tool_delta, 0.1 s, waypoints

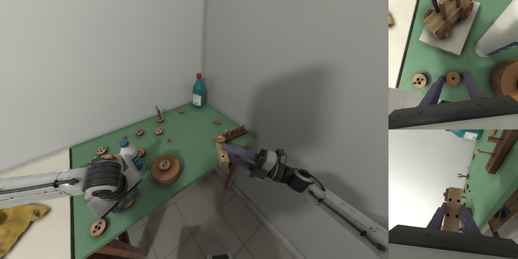R 118 416 319, -89 0 46, 0 100 0, 43. L -251 525 173, -20 97 13, 57 0 82, 61. Base. Head -6 43. Camera 1262, 0 68 73, 100 0 0

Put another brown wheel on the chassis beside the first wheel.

R500500500499500500490 L500500500500500499460 B500500500 E498500
